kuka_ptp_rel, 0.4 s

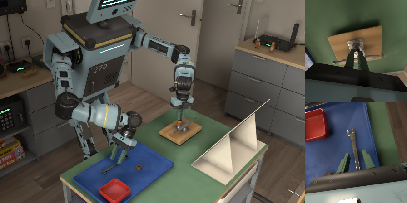R joints 89 37 -90 88 -125 103 143, 510 -317 834, -1 -53 -85, -100 -1 2, 38. L joints 99 20 -87 75 -99 86 -150, 562 105 899, -1 -1 -100, 42 91 -1, 12. Torso joints 456. Base. Camera 1388 -1137 1862, -55 66 -51, 75 66 4

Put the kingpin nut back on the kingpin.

L: PTP_REL {A1 -0.40, A2 0.02, A3 0.48, A4 0.08, A5 -0.26, A6 0.18, A7 8.48}
L: GRIP(22.2)
